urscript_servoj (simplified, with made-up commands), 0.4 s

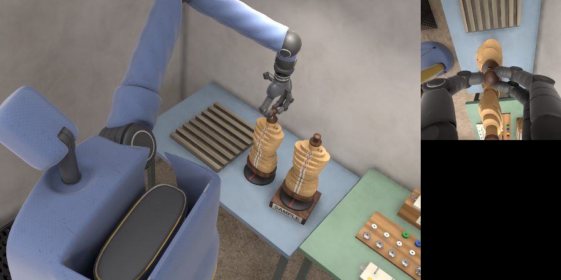R joints -33 120 -120 102 62 19 -148, -168 -915 392, 0 0 -100, -45 -89 0, 17, tips 0 -23 158, 15 17 161, -15 17 160. Torso joints 796. Base. Camera -451 440 1645, 26 -63 -73, -90 -44 7
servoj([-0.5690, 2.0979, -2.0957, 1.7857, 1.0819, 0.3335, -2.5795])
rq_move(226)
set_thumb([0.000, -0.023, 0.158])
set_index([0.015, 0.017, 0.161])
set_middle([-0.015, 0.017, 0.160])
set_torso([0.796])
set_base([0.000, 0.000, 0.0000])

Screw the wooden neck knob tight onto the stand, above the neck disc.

servoj([-0.5706, 2.0971, -2.0900, 1.7883, 1.0767, 0.3290, -2.5813])
rq_move(251)
set_thumb([0.000, -0.015, 0.155])
set_index([0.015, 0.009, 0.157])
set_middle([-0.015, 0.010, 0.157])
